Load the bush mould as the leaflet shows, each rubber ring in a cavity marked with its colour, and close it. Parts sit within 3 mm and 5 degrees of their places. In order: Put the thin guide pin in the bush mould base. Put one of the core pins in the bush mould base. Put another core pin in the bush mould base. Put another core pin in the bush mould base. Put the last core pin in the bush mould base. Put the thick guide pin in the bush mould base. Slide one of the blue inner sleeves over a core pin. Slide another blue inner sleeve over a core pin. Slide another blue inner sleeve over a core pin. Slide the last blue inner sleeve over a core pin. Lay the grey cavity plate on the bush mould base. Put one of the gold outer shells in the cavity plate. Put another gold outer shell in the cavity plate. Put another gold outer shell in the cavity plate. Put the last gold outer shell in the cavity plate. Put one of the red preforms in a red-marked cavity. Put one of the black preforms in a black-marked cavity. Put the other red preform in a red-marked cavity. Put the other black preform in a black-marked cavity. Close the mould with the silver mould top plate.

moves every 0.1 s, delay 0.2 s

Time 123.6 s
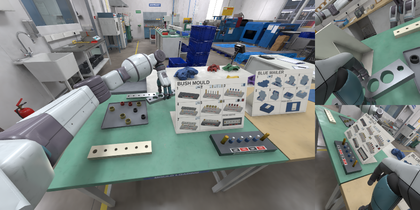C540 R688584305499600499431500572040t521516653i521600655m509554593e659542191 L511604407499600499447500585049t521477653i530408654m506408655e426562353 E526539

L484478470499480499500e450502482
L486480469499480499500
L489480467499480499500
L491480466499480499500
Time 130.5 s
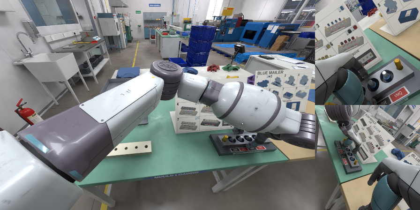C540 R687584305499600499431500572040t521516653i521600655m509554593e659542191 L612618325500600500504500400049t522477653i530408654m506408655e507542340 E526539

Li500499500m500499500
Lt499500500i500499500m500499500
Li500499500m500499500
Lt500504500i500495500m500495500
Lt500503500m500496500
L499499500t499502500i500497500m500498500
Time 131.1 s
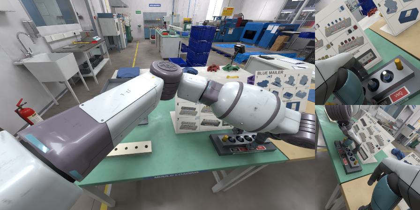C540 R688584305499600499431500572040t521516653i521600655m509554593e659542191 L612618326501600500504500400054t522480654i530406655m506406655e507542340 E526539

L500498500t499499500i500501500
L500496501
L500491500i500501500
L499479500e499486501
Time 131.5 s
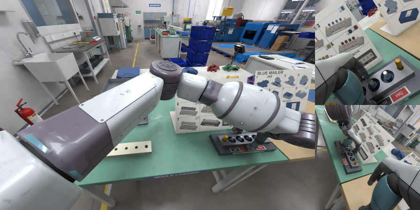C540 R688584305499600499431500572040t521516653i521600655m509554593e659542191 L611617326501600500504500400060t522483654i530402655m505403655e507542340 E526539

L500468500t500499500e498479501
L500466500e498480501
L499472500e498486501
L499484500499500501500e500493500
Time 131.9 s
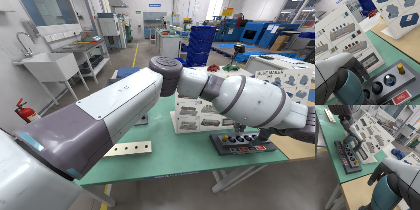C540 R688584305499600499431500572040t521516653i521600655m509554593e659542191 L611610326501600500504500400058t521482654i530403655m505403655e506537341 E526539

Le499494500
hold
hold
hold
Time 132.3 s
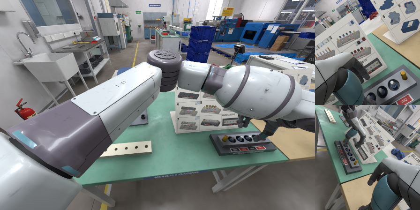C540 R688584305499600500431499572040t521516653i521600655m509554593e659542191 L611602326500600499504499400058t521481654i530403655m506403655e506533341 E526539

Lt500501500i500498500m500501499
Lt500508501i498490502m500513494
Lt500519501i495479501m501532476
Lt500525499i493477499m502539453
Lt500522498i494479496m503526453
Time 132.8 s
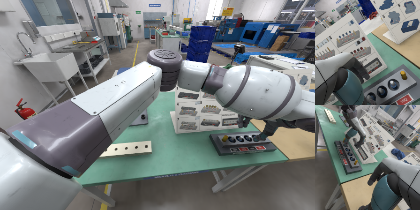C540 R688584305499600499431500572040t521516653i521600655m509554593e659542191 L611602326500600499504499400060t521483654i529400655m506406653e506533341 E526539

Lt500516497m502511468
Lm501501485
Lm500501492
Li500499500
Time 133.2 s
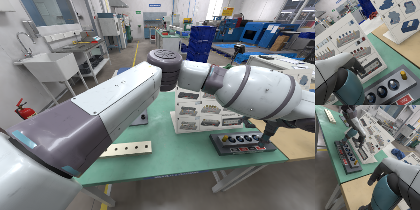C540 R688584305499600499431500572040t521516653i521600655m509554593e659542191 L611602326500600499504499400081t521510653i522373653m508445601e506533341 E526539

hold
hold
hold
hold
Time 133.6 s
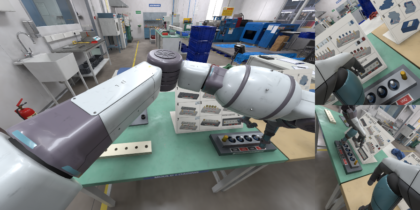C540 R688584305499600499431500572040t521516653i521600655m509554593e659542191 L611602326500600499504499400086t521514652i522370653m508446593e506533341 E526539

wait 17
R501500500t500501500 L500499500t500497501i500504501
R506497501t500497500i500503500 L496493499t500490502i500510502
R513495501 L490485498t500487502i500513502
R521496502i500503500 L478481496t500487501i499512501
R526498503 L467482494t500489500i500511500e475477511
R524501504 L456486494t500491500i500511500e467469513
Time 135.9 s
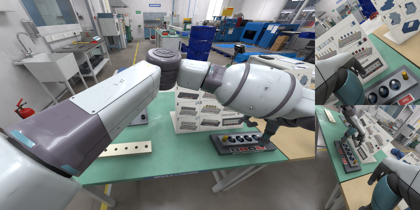C540 R690583305499600500431499573043t521514653i521602655m509554593e659542193 L609599326500600499504499400072t521505653i522380655m508446593e504532342 E526539

R517503503 L448487494t500490500i500510500e461471514
R508504500 L443491494t500490500i500510500e458468513
R503501500 L442492496t500491500i500510500e456467510
L442495497t500491500i500504500e456462506
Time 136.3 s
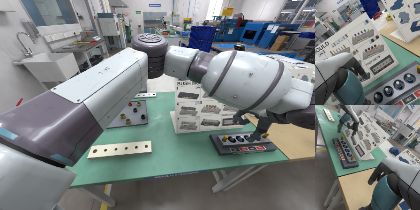C540 R699583306498600500431499572045t521513653i521603655m509554593e659542200 L593593323501600499504499400052t521493654i522394655m508446593e492522347 E526539

L442497499t500498500i500504500e454472506
L443498503500499501500t500498500e451481507
L442500506t500502500i500501500e448493508
L442502509t500495499i500506499m500500499e445497507
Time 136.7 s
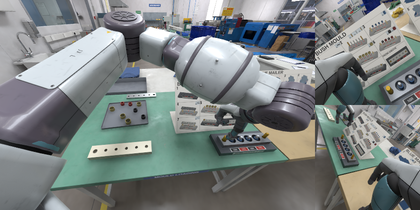C540 R700584306499600499431499572045t521513653i521603655m509554593e659542201 L570591322501600500504500400038t521482654i522402655m508446593e474509350 E526539

L443503512t500499500i500501500m500500499e441501506
L444504515t500498500i500502500e439503503
L445505518t500499500i500498500m500500501e436504500
L447506521e434506497
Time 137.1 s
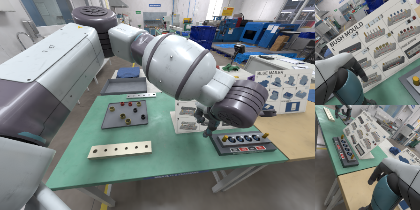C540 R700584306499600500431499572045t521513653i521603655m509554593e659542201 L547591326501600500505500400034t522481653i522407654m508446592e452507353 E526539

L448507524e434509493
L450508526e433511490
L450509528500499500500e435511485
L451510529e434516482
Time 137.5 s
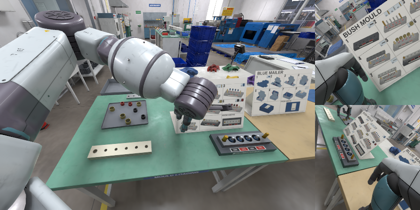C540 R700584306499600500431499572045t521513653i521603655m509554593e659542201 L526593334501600499505499400034t521480653i522405654m508446593e425510353 E526539

L451510530e433523479
L451511530e437524475
L452511530e440519471
L451512528e445519468
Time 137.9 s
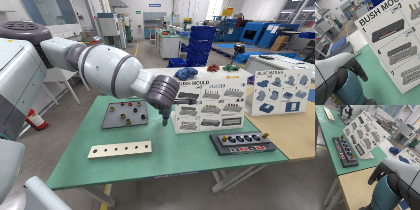C540 R700584306499600500431499572045t521513653i521603655m509554593e659542201 L509597344501600499505499400034t521480653i522405654m508446593e398517346 E526539

L452510528e445518465
L451510527e450516463
L449515524501499500500
L449512523
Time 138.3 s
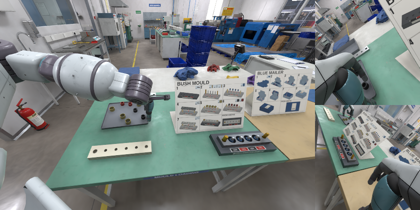C540 R700583306499600500431499573045t521513653i521603655m509554593e659542201 L487602358501600499505499400034t521480653i522405654m508446593e374524334 E526540

L448514522
L448515521
L449516518
L453516515
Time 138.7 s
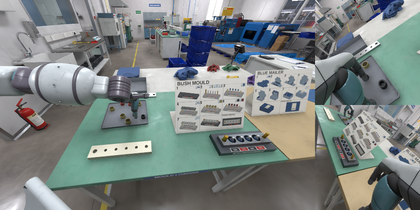C540 R700583306499600500431499572045t521513653i521603655m509554593e659542201 L466607368501600499506499400034t521480653i522405654m508446593e355533318 E526539

L459516512
L471514509
L482513505
L492508502
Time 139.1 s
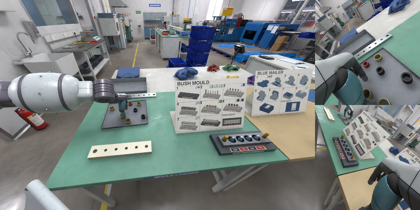C540 R700583306499600500431499572045t521513653i521603655m509554593e659542201 L448613374501600500506499400034t521480653i522405654m508446593e343539302 E526539

hold
hold
L501500500
hold
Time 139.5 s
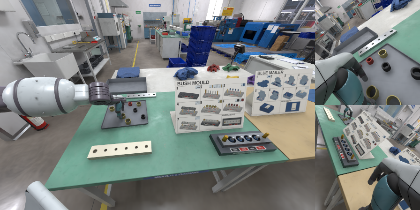C540 R700583306499600500431499572045t521513653i521603655m509554593e659542201 L442617376501600500506500400034t521480653i522405654m508446593e341541298 E526539

hold
L500505500500500501500t500498500i500501500
L500510500t500495500i500505500
L500513500500500501500t500491500i501508500
L500511500t500489500i501510500
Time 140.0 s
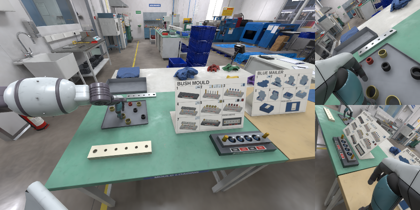C540 R700583306499600500431500572045t521513653i521603655m509554593e659542201 L443618376500600500506500400033t522479653i522405654m508446593e341540299 E526539

L500507500t500489500i501511500
Lt500499500i500502500m500500499
Lt500495499i500506499m500500497
Lt500491498i501509498m500501496
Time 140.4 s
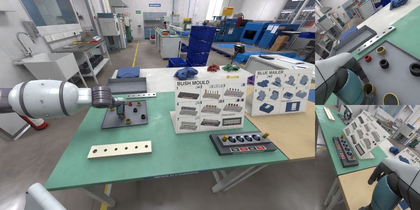C540 R700583306499600499431500572045t521513653i521603655m509554593e659542201 L443622376500600500506500400016t522468653i523416655m508446593e342541300 E526539

Lt501490498i501510498m500500496
L500499500t501488498i502511498m500500496
L500496500m500500496
L501491499m500500496
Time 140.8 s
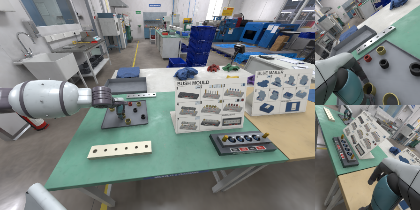C540 R700583306499600500431500572045t521513653i521603655m509554593e659542201 L443622376500600500506500400015t521467653i523417654m508446589e342541300 E526539

L508484497t501489497m500500496
L518478494m500500496
L533476489500501500500e514489524
L545478484500502500500m500500496e522485534
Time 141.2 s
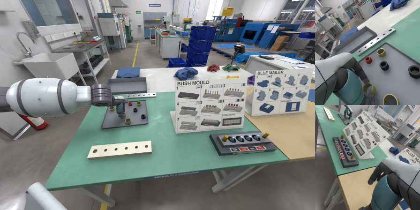C540 R700583306499600500431500572045t521513653i521603655m509554593e659542201 L445617375500600500506500400015t521466653i523417655m509446584e342540300 E526539

L552481481e529481541
L553485478499502501500e535482543
L554486478499502500500m500498499e540480544
L554487477500502500500e543479544
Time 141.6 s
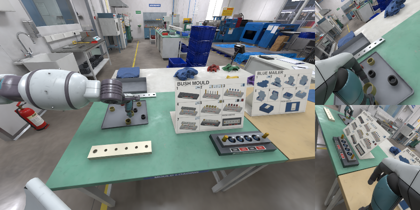C540 R700584306499600499431500572045t521513653i521603655m509554593e659542201 L462609368500600500505500400015t521466653i523417655m509446579e350535312 E526539

L554489476500502500500e550479544
L555490476500502500500e552480542
L555492476499502500500e556483540
L554493475499503500500e558486536
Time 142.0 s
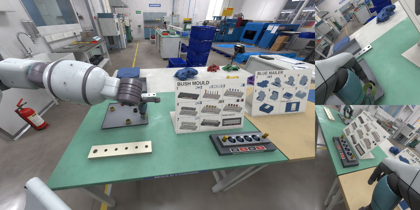C540 R700584306499600499431500572045t521513653i521603655m509554593e659542201 L481605360500600501502501400016t521466653i523417655m509444579e368527329 E526539

L555490476500503500500e562482533
L553494475499503500500e565487529
L554494476499503500500e566488525
L555494476e565490522
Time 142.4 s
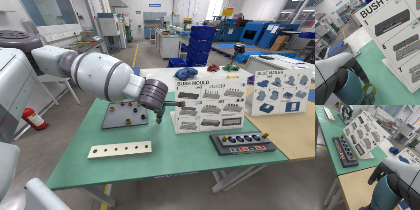C540 R700584306499600499431500572045t521513653i521603655m509554593e659542201 L505601348499600500498500400016t521466653i523417655m509444579e392520344 E526539

L555495477500503500500e567492518
L556495478500503499500e567493513
L556496480500503499500e566495509
L556497481500503500500e564495506
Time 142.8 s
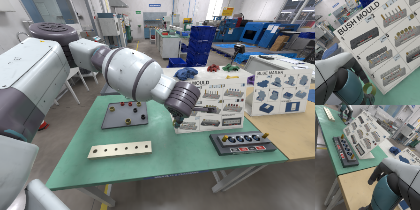C540 R700584306499600499431500572045t521513653i521603655m509554593e659542201 L527599339499600500494500400016t521466653i523417655m509444579e419517353 E526539

L557497483500504500500t502490498e563496502
L558497485500504499500e560499499
L558498487500503499500e557501497
L558499489500503499500e556502494
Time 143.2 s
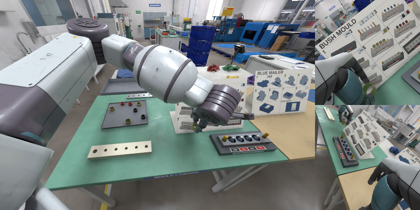C540 R700584306499600499431500572045t521513653i521603655m509554593e659542201 L550598331499600500490500401016t522466653i523417655m509444579e446514355 E526539

L559499491500504499500e553502492
L559500493500504499500e551504490
L559501495500504499500e548505489
L558503497500503499500e548508487
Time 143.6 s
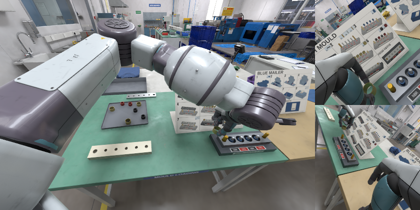C540 R700584306499600499431500572045t521513653i521603655m509554593e659542201 L574598326499600500485499401016t522467653i523417655m509444579e469514353 E526539

L559502500500503499500e547507485
L559504502500504499500e545508484
Re500501500 L559505504501504499500e543510483
L557506505501504499500e540511482
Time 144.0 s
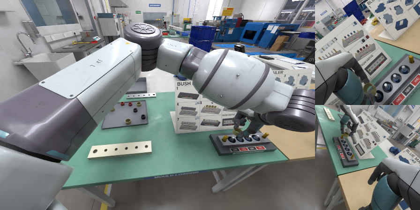C540 R700584306499600499431500572045t521513653i521603655m509554593e659542201 L598598325499600499481499402016t522467653i523417655m509444579e489517347 E526539

L552508506e535519484
L544509507501503498500e529531488
L531513505e520540493
L520511505e511533496
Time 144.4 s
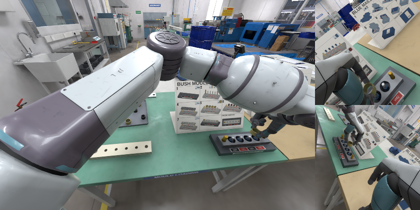C540 R700584306499600500431500573045t521513653i521603655m509554593e659542201 L620601326498600499477499403016t522467653i523417655m509444579e506521340 E526539

L509508504e503520499
Le499509501
hold
hold
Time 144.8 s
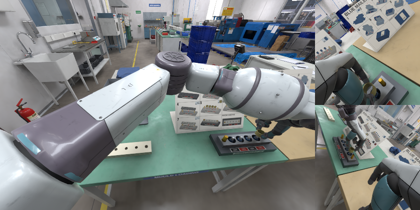C540 R700584306499600499431500572045t521513653i521603655m509554593e659542201 L628605327499600500475499403016t522467653i523417655m509444579e512534337 E526539

hold
L500507499501500500500e500511500
L499513498e503516499
L499516498501498500500
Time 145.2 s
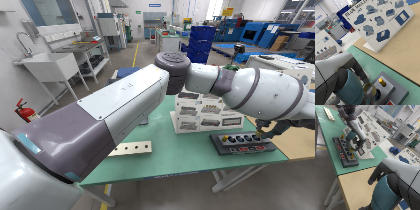C540 R700584306499600500431500572045t521513653i521603655m509554593e659542201 L628605327500600500475500403016t522467653i523417655m509444579e512534337 E526539

L500512500501495500500
L500508500500489500500
L500505499500484501500
L500503499500481500500
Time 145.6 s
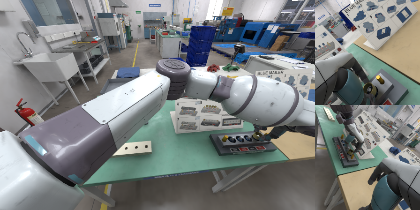C540 R700584306499600499431500572045t521513653i521603655m509554593e659542201 L628610327500600501480501402016t522467653i523417655m509444579e513539336 E526539

L501502499500480500500
L500502501500480500500e519504486
L500501500500480501500
L500501500500480501500
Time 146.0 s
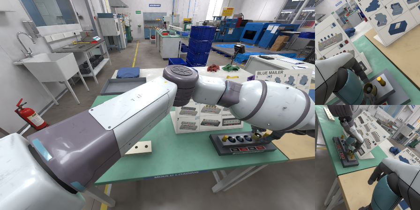C540 R700584306499600499431500573045t521513653i521603655m509554593e659542201 L628611326500600501506501400016t522467653i523417655m509444579e518543332 E526539

L500501499500481500500
L500502500501486500500
L500503500501492500500
hold
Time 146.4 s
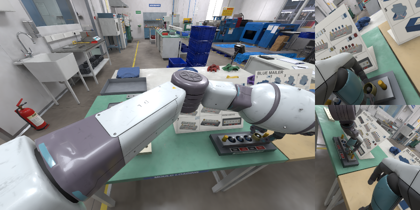C540 R700584306499600499431500572045t521513653i521603655m509554593e659542201 L627612326500600500533500405016t522467653i523417655m509444579e525546327 E526539

hold
L500502501t501492498i501508498
Lt500497499i500503499
Lt500501500i500499500
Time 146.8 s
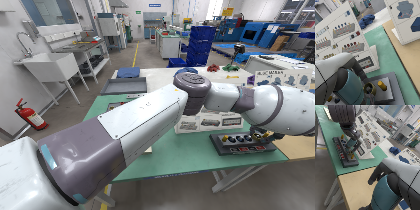C540 R700584306499600500431500572045t521513653i521603655m509554593e659542201 L628612326500600501537501407016t522467653i523417655m509444579e527547325 E526539

hold
Lt500501500i500499500
L500501500t500501500i500499500
L500499500t500503500i500497500
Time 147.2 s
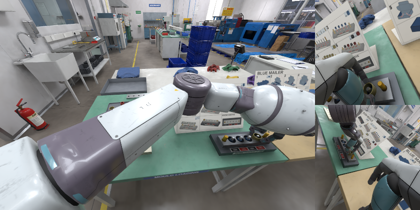C540 R700584306499600500431500572045t521513653i521603655m509554593e659542201 L628612327500600501537501407018t522468653i523416655m509444579e527547325 E526539

R500500500 L499495500t500508500i499493500m500501504
L492486499t499511500i498491500m500502508
L482479498i498492500m500502509e487486513
L467478496500501500500i499495500m500501509e473486523
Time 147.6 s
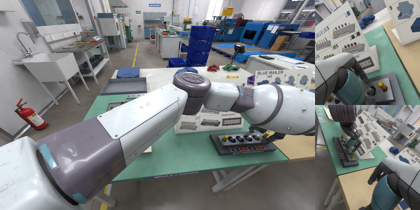C540 R700584306499600499431500572045t521513653i521603655m509554593e659542201 L627611327500600501537501407025t522473653i523411655m509445581e526546325 E526539

L454481496m500500506e463487529
L446486496499502501500e459476530
L444489497499502501500m500499502e458458527
L443492498499502501500e458445522
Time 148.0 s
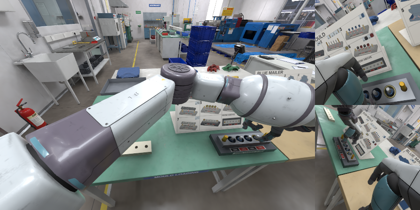C540 R700584306499600500431499572045t521513653i521603655m509554593e659542201 L613603325500600502535501407034t521480653i521404655m509446591e517542334 E526539

L442494499499502501500e457441517
L441495502e456456516
L441497503499502502500e453478518
L441499505e451488517
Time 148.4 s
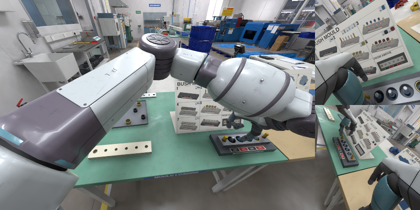C540 R700584306499600500431499572045t521513653i521603655m509554593e659542201 L593601325501600502533501405035t521480653i521404655m509445593e500523343 E526539

L443498507499502501500e452474511
L442500509499502501500e450475509
L442500509499502501500e447483509
L442500511499502501500e442494510
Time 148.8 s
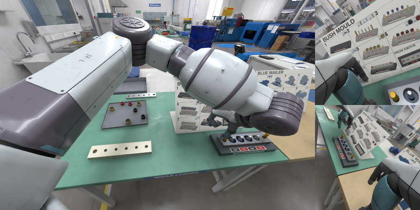C540 R700583306499600499431499572045t521513653i521603655m509554593e659542200 L567599327500600501530501404035t521480653i521404655m509445593e481513349 E526540

L443501513499502501500e440496508
L443503515499502501500e438497505
L445502516500502501500e438498502
L445503517500502501500e436501499
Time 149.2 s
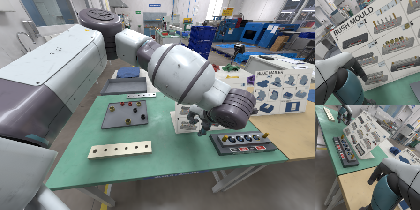C540 R700584306499600499431499572045t521513653i521603655m509554593e659542201 L544600332500600501527501404035t521480653i521404655m509445593e458509353 E526539

L445503518500502501500e433504496
L445503520500502500500e431504491
L446504521500502500500e431505487
L447504522500502500500e430509483
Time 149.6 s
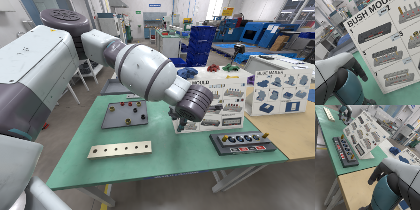C540 R700584306499600500431499573045t521513653i521603655m509554593e659542201 L522601339499600501524501403035t521480653i521404655m509445593e431509353 E526539

L447504523500502501500e427519480
L447504525500502501500e428521475
L448505525500502500500e431519470
L448505526500503500500e433516464
